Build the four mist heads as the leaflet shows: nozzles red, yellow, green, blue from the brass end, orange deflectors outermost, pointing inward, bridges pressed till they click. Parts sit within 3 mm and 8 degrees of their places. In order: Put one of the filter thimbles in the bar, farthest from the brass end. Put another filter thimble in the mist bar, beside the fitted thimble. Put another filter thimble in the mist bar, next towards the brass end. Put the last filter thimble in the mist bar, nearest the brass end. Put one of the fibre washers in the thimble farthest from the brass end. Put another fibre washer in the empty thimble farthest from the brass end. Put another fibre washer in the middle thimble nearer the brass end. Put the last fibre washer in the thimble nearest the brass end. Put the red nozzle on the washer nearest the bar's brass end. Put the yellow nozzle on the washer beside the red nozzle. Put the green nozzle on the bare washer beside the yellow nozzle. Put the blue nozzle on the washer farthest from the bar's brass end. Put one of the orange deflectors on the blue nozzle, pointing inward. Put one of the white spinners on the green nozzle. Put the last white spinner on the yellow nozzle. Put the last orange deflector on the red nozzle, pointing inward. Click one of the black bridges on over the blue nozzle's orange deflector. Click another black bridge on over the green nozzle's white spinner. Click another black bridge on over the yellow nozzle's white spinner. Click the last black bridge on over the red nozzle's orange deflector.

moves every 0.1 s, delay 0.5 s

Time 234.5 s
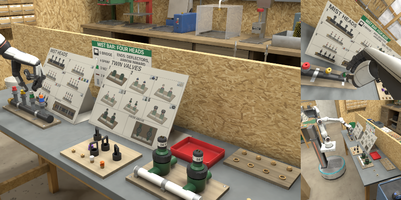C520 R367603585503600498587499550016t521548677i534585678m509585678r486557594l469556584e293520475

R537502456500504499500
R537503456500504499500
R536503457499505499500
R535505457499505499500
R535506458500504499500
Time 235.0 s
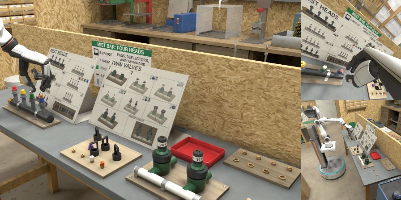C520 R385599563501600499589499546016t521548677i534585678m509585678r486557594l470555585e284521472

R536507457499505499500
R536506458499505499500
R535507458499504499500
R535509457500504499500
R536510457500505499500
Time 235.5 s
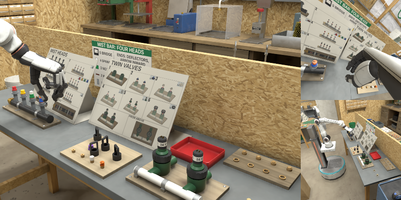C520 R405602539501600500592499539016t521548677i534585678m509585678r486557594l470555585e283521479

R536510457499505499500
R535511458499504499500
R534513459500504499500
R534514460500504499500
R532516462499504499500
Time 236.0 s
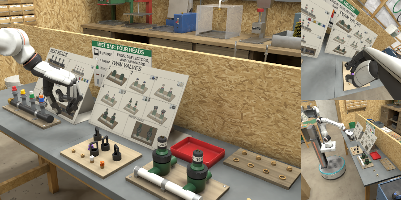C520 R423606516501600501595499532016t521548677i534585678m509585678r486557594l470555585e294519486

R529518465
R522517474
R515515482
R507511492
R502508497
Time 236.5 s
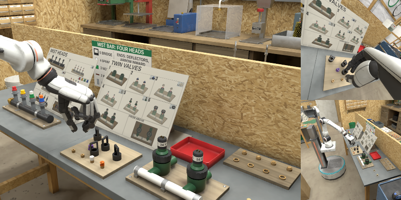C520 R442613494501600502597499525016t521548677i534585678m509585678r486557594l470555585e312520486

hold
hold
hold
hold
hold
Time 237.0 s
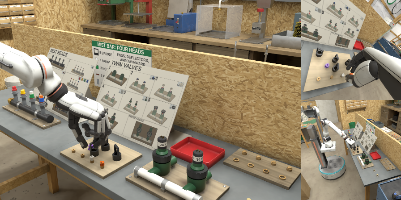C520 R449620485501600501597499525016t521548677i534585678m509585678r486557594l470555585e321522483

R499500501
hold
R499499501
hold
hold
hold
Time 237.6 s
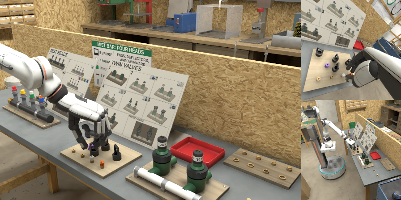C520 R449621485501600501597498524016t521548677i534585678m509585678r486557594l470555585e321522483

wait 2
R498510502
R497521504
R498525504
R499520502
R499515500
R499509500
R499503500
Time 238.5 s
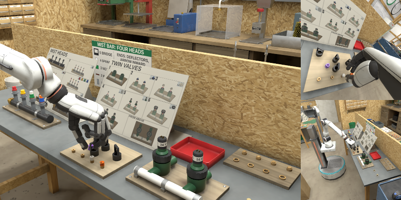C520 R449624486501600501597499524016t521548677i534585678m509585678r486557594l470555585e322522484

hold
hold
Rt500503500i500497500m500497500
Rt500505500i500494500m500495500
hold
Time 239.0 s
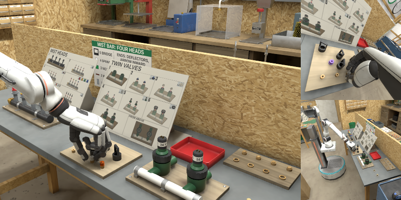C520 R449633487501600501597499524016t521548677i534585678m509585678r486557594l470555585e325523483

Rt500505500i500494500m500495500
Rt500499500i499494500m500499500
Rt500502499i499498499
Rt501506498i499498498m500498498r499500497l500500498
Rt501506498i500500499m500498499r499500496l501500496
Rr500500496
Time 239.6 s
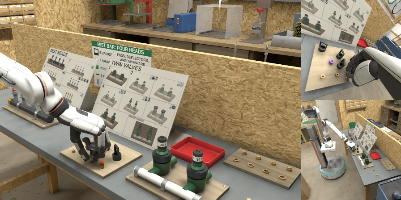C520 R449632487501600501597498524008t521552677i534580678m509581678r486557594l470555585e325523483

Rt500503499r500500496l501501497
Ri499497499r500501496l500501497
hold
hold
R499495500
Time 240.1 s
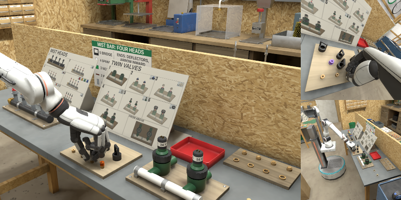C520 R449632487501600501597498524006t522553676i534579678m509580678r486557591l470555582e325523483

R499489500
R496478503
R492469509500499501500
R484465518500497501500t500504499r500501499l500501499
R476466526500494500500r500501498
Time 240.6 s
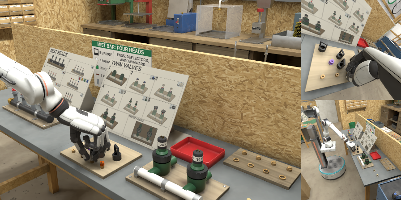C520 R449632487501600501597499524006t521553676i534578678m509580678r486558587l470557578e325523483

R471471532500492500500m500498499l500501498
R468475536500489500500r500501498
R467480536501488501500l501500499
R466483538501487501500
R466486538501487501500
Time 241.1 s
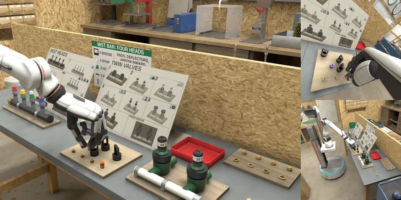C520 R444618492501600501596498527006t521553676i534578678m509580678r486558586l469557578e313520485

R465487539501487501500
R464488540501487501500
R465490539501487501500
R465492538501487502500
R465492539501487501500
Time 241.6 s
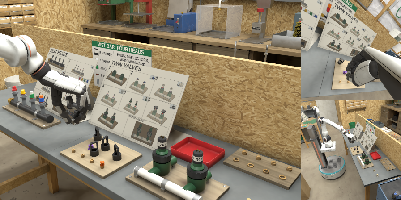C520 R427607512503600501589497546006t521553676i534578678m509580678r486559584l470558576e297519486

R465493540501487501500
R465494539501487501500
R464496540501486501500
R465496540501487501500
R465497540501487501500
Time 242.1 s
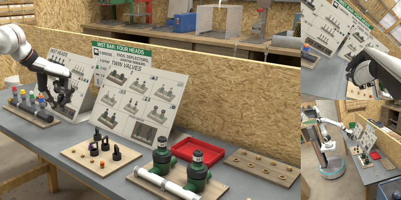C520 R408601533502600501575498566006t521553676i534578678m509580678r486559584l470558576e285520483

R464497539502487501500
R464498539502487501500
R464499540501487501500
R465501540501487501500
R465502540501487501500
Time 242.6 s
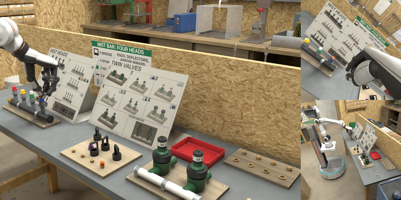C520 R389598555502600501557498582006t521553676i534578678m509580678r486559584l470558576e282521478

R464503540502488501500
R465504540502490501500
R467507537502493501500
R469509534502495501500
R477510525
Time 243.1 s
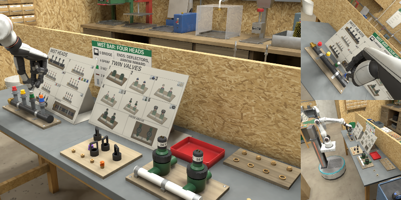C520 R371597577502600501536498593006t521553676i534578678m509580678r486559584l470558576e287520475

R485510517501499501500
R492509509
R496506503
R499503500
hold
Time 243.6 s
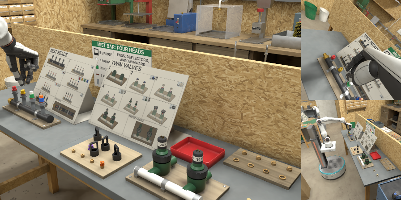C520 R353601597502600502522498598006t521553676i534578678m509580678r486559584l470558576e293519478

hold
hold
R500500499501500500500
hold
hold
